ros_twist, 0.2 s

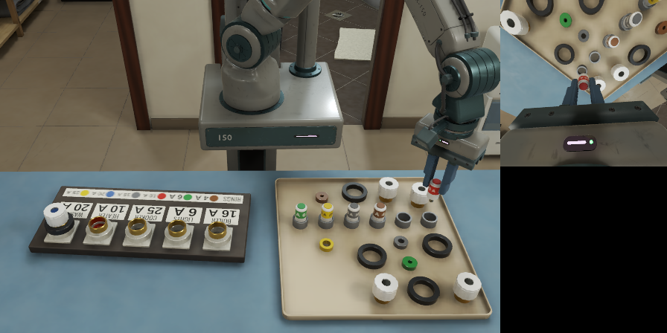R 474 331 108, 1 0 -100, -69 -72 -1, 21. Base. Camera 1145 -11 710, -77 0 -64, 1 100 -1

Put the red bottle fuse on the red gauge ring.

twist: {linear: {x: 0.006, y: -0.142, z: 0.167}, angular: {x: 0.02, y: -0.02, z: 0.21}}
gripper: {position: 0.000}
cmd_vel: {linear: {x: 0.000, y: 0.000}, angular: {z: 0.00}}
